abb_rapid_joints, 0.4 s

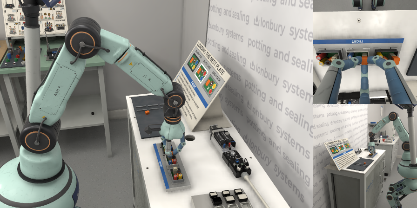R joints 5 14 111 2 46 -65, 418 -40 54, -1 0 -100, 52 86 0, 11, tips 0 -16 146, 12 7 146, -10 5 146. Torso joints 200. Base. Camera 185 -920 845, 17 83 -53, 98 -20 0
MoveAbsJ [5.5,13.6,110.7,1.6,45.7,-65.3], vmax, fine, tool0;
g_MoveTo 11.1;
Set_thumb [0.0,-15.6,145.7];
Set_index [11.6,7.0,146.0];
Set_middle [-10.3,5.0,145.7];
Set_torso [200.3];
Set_base [0.0,0.0,0.0];

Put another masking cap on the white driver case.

MoveAbsJ [5.5,13.5,110.7,1.6,45.8,-65.3], vmax, fine, tool0;
g_MoveTo 11.4;
Set_thumb [0.0,-16.8,145.8];
Set_index [12.9,8.2,146.1];
Set_middle [-11.3,6.1,145.8];
Set_base [-0.1,0.2,0.0];
